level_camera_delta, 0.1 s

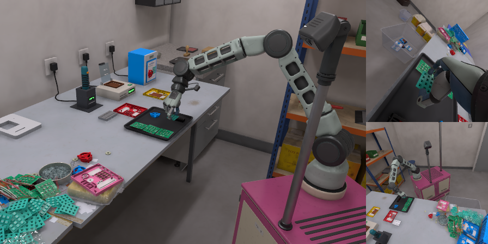R 2 635 1331, 0 100 1, -44 1 -90, 26, tips 13 12 91, 14 65 92, 5 38 53, -8 34 48, -18 35 43. Camera 688, 3 44 90, 100 -7 0

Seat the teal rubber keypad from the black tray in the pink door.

R488473477499509500485t501506499i501494499m500500500r500500500l500501499
